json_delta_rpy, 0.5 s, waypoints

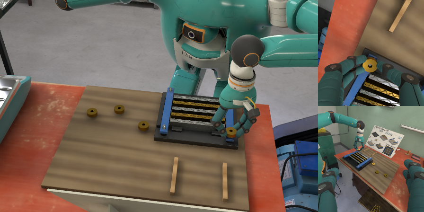R 248 -266 318, 63 71 -32, 78 -58 23, 126, tips 0 -75 146, 12 74 147, -12 74 147. L 493 191 64, -1 0 -100, 63 -78 0, 19, tips 0 19 145, 12 -17 145, -12 -18 146. Base. Camera 1238 272 725, -73 -27 -63, -38 93 3

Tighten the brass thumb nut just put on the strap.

{"right": {"position": {"x": -0.5, "y": -0.4, "z": -0.4}}, "left": {"position": {"x": -3.6, "y": -2.1, "z": 0.8}, "rotation": {"roll": -0.1, "pitch": -0.2, "yaw": -65.2}, "grip": 0.03, "thumb": {"thumb_x": 0.0, "thumb_y": -23.6, "thumb_z": -10.9}, "index": {"index_x": 0.0, "index_y": 14.7, "index_z": -5.8}, "middle": {"middle_x": 0.0, "middle_y": 19.8, "middle_z": -8.0}}, "base": {"forward": -0.2, "left": 0.0, "turn_left": 0.0}}
